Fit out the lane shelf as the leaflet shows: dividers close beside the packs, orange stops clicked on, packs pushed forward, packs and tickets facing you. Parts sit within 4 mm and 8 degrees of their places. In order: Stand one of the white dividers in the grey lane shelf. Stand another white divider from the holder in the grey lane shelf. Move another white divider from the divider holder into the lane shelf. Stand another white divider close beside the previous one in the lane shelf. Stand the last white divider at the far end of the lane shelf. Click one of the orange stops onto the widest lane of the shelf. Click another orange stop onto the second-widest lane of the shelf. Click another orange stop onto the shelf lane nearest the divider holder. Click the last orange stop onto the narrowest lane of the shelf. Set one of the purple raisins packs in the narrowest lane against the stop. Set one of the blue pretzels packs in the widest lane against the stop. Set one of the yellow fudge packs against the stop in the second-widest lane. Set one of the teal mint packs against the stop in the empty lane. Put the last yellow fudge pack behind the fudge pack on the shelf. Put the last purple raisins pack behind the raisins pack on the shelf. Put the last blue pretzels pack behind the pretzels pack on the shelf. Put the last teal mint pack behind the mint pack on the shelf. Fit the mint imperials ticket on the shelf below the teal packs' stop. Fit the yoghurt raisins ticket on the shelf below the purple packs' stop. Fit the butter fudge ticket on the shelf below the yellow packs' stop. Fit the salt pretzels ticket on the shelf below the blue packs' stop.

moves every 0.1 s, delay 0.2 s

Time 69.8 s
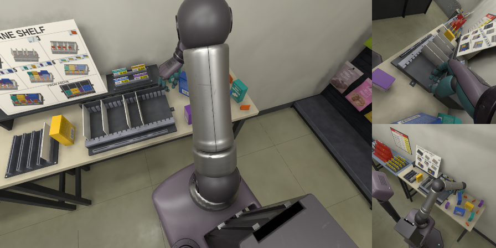C559 R481650386498600502409499458013t515533624i524560625m506561625r490540566l479539560e510548330

R439499473500502500500e478495485
R439500473e478497486
R439499473500502500500
R439499473
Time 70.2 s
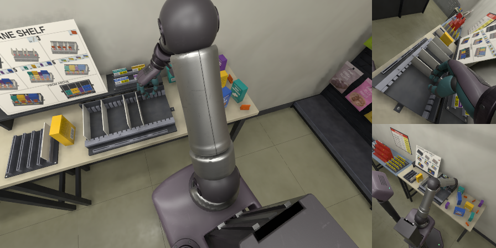C559 R460650377499600501408499460013t515533624i524560625m506561625r490540566l479539560e503545324

R439499473500502500500
R440499473
R440500473500502500500
R440499473e475506492
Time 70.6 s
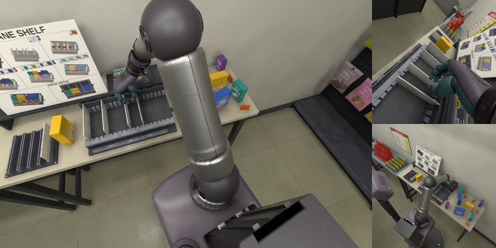C559 R439650368499600501408500462013t515533624i524560625m506561625r490540566l479539560e496545320

R439499473500502501500e473508492
R439499473e472509492
R439499473500502501500e472511492
R440499473e471513492
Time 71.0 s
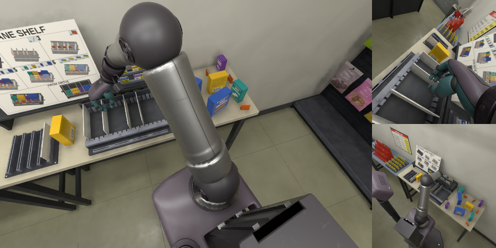C559 R417650359500600501407500463013t515533624i524560625m506561625r490540566l479539560e488546317

R440500473500502500500e469515492
R440499474e468517491
R439499474500502500500e467519490
R440499474e466521489
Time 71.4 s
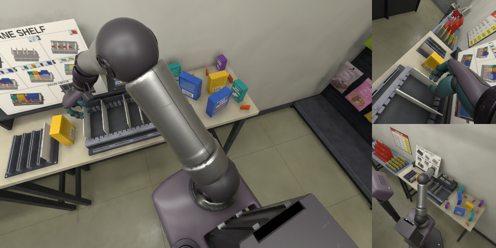C559 R396650350500600500406500465013t515533624i524560625m506561625r490540566l479539560e478550314

R440499473500502501500e465524488
R440499473
R440501473500502501500
R442504474
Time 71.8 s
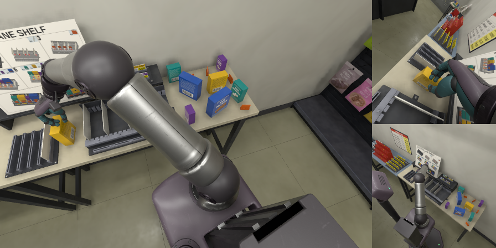C559 R375650341500600500406500467013t515533624i524560625m506561625r490540566l479539560e467557310

R453517479
R467528485500501500500
R483533492
R494527496
